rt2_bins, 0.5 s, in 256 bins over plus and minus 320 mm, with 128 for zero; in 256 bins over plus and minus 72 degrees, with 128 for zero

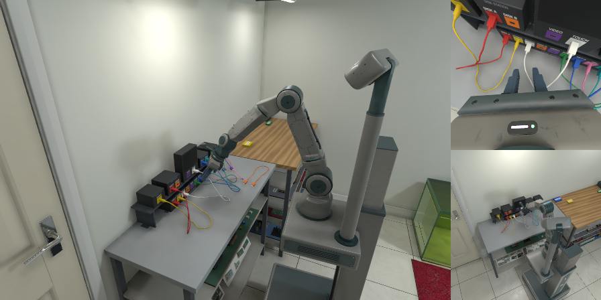R 595 46 152, 50 19 -85, 35 -94 -1, 27. Base. Camera 70 1116 848, 33 -85 -42, -93 -36 0

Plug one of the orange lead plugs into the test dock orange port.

0 107 89 116 130 124 170 193 128 128 128
